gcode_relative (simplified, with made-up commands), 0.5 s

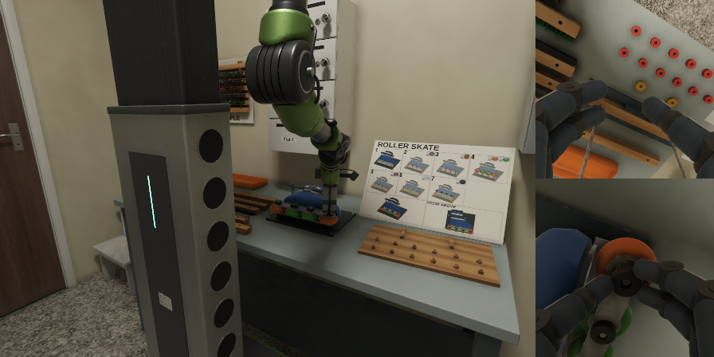R 323 -172 85, -1 1 -100, -90 -43 0, 16, tips 0 -17 145, 12 15 146, -12 15 146. L 219 500 278, 0 0 -100, -40 92 0, 28, tips 0 23 146, 12 -22 146, -12 -22 146. Base. Camera -499 -523 426, 79 56 -26, 58 -82 -3

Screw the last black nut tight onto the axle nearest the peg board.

T1 G91 G1 X0.0 Y0.0 Z0.0 A0.1 B-0.2 C-0.3 S17.9
T1 M100 (thumb) 0.0 -11.0 3.3
T1 M100 (index) 0.0 8.4 2.1
T1 M100 (middle) 0.0 8.1 2.9
T2 G91 G1 X-0.3 Y-0.3 Z0.2 A0.0 B0.0 C0.0 S28.2
